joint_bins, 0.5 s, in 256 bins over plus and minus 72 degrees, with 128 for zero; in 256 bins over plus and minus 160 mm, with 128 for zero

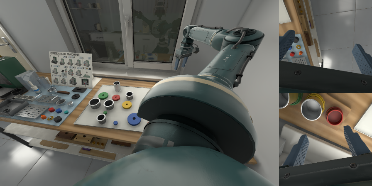R joints 52 116 -64 63 108 -89 -22, 138 -759 236, 1 -1 -100, 47 88 0, 67. L joints 121 13 -99 73 -60 97 -121, 479 31 352, 0 0 -100, 0 100 0, 110. Torso joints 320. Base. Head -60 40. Camera 72 -73 518, 38 -66 -64, -87 -50 0

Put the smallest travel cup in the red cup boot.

124 117 140 150 121 135 157 155 128 128 128 128 128 128 128 255 128 128 128 128 128 128
